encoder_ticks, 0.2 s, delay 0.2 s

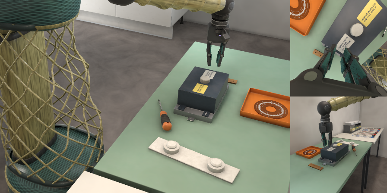R joints 91 17 71 84 -87 -73 -43, 791 60 967, 0 -2 -100, -94 -34 1, 25. Torso joints 798. Camera 1088 -1362 1701, -32 78 -54, 92 40 3
3087,2241,2859,3008,1056,1215,1561,25,798

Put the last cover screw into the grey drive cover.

3036,2182,2877,2966,1024,1220,1020,25,802
